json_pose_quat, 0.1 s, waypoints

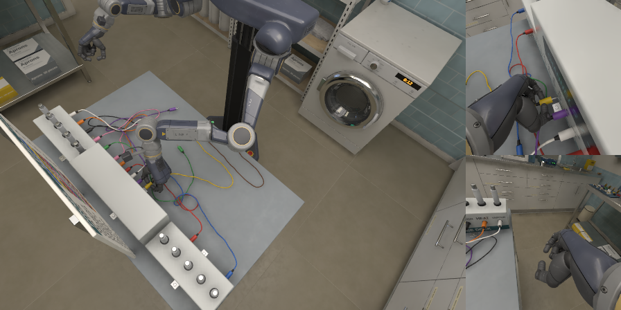R 445 -399 129, 24 35 -91, 82 -57 0, 10, tips 17 29 106, 17 65 108, 7 43 74, -10 40 66, -21 39 60. L 629 164 44, 40 -22 -89, 5 -96 26, 2, tips 18 -34 106, 19 -57 108, 7 -45 63, -10 -43 56, -22 -41 51. Base. Camera 747 568 982, -40 -26 -88, -68 73 10
{"right": {"position": [0.445, -0.399, 0.129], "rotation": [0.100, -0.867, -0.450, -0.191], "gripper": 0.010, "thumb": [0.017, 0.029, 0.106], "index": [0.017, 0.065, 0.108], "middle": [0.007, 0.043, 0.074], "ring": [-0.010, 0.040, 0.066], "little": [-0.021, 0.039, 0.060]}, "left": {"position": [0.629, 0.164, 0.044], "rotation": [0.124, 0.971, 0.050, 0.199], "gripper": 0.002, "thumb": [0.018, -0.034, 0.106], "index": [0.019, -0.057, 0.108], "middle": [0.007, -0.045, 0.063], "ring": [-0.010, -0.043, 0.056], "little": [-0.022, -0.041, 0.051]}, "base": [0.000, 0.000, 0.000]}

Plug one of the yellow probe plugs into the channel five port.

{"right": {"position": [0.445, -0.399, 0.130], "thumb": [0.017, 0.029, 0.107], "index": [0.017, 0.064, 0.108], "middle": [0.006, 0.043, 0.073]}, "left": {"position": [0.634, 0.163, 0.044], "rotation": [0.123, 0.969, 0.041, 0.209], "gripper": 0.000, "thumb": [0.019, -0.038, 0.104], "index": [0.020, -0.052, 0.105], "middle": [0.007, -0.044, 0.063], "ring": [-0.010, -0.044, 0.056], "little": [-0.021, -0.041, 0.051]}}
